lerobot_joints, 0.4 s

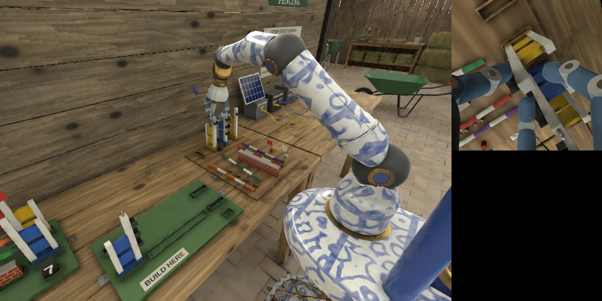R joints -17 45 -42 69 36 63 34, 682 -55 1041, 26 1 -97, 49 -86 12, 34, tips 0 -24 147, 22 13 147, -22 13 147. Torso joints 553. Base. Camera 37 543 1407, 59 -61 -53, -72 -69 0
{"j1.pos": -16.7, "j2.pos": 45.3, "j3.pos": -41.7, "j4.pos": 68.5, "j5.pos": 36.2, "j6.pos": 63.0, "j7.pos": 34.4, "grip.pos": 24, "thumb_x.pos": 0.0, "thumb_y.pos": -24.3, "thumb_z.pos": 146.7, "index_x.pos": 22.1, "index_y.pos": 12.9, "index_z.pos": 147.0, "middle_x.pos": -22.2, "middle_y.pos": 12.8, "middle_z.pos": 146.9, "t1.pos": 552.6, "forward.pos": 0.0, "left.pos": 0.0, "turn_left.pos": 0.0}

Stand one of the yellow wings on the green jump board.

{"j1.pos": -16.7, "j2.pos": 45.5, "j3.pos": -41.5, "j4.pos": 69.2, "j5.pos": 36.4, "j6.pos": 62.2, "j7.pos": 34.1, "grip.pos": 13, "thumb_x.pos": 0.0, "thumb_y.pos": -16.3, "thumb_z.pos": 146.8, "index_x.pos": 14.3, "index_y.pos": 8.2, "index_z.pos": 147.0, "middle_x.pos": -14.4, "middle_y.pos": 8.1, "middle_z.pos": 147.0, "t1.pos": 552.6, "forward.pos": -0.1, "left.pos": 0.2, "turn_left.pos": 0.0}
